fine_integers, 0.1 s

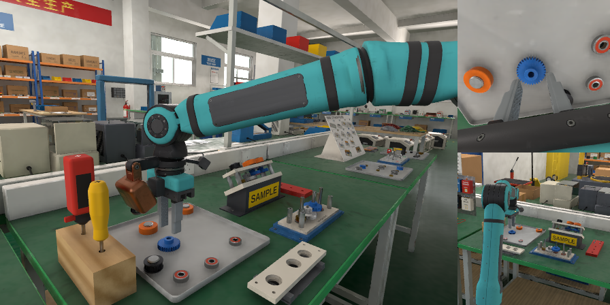R 824 29 60, 0 0 -100, -94 34 0, 36. Camera 500 513 340, 36 -91 -19, -93 -37 4
82397,2867,6048,18074,-25683,-30,3592

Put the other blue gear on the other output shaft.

82737,2684,4573,18070,-25678,-36,3592
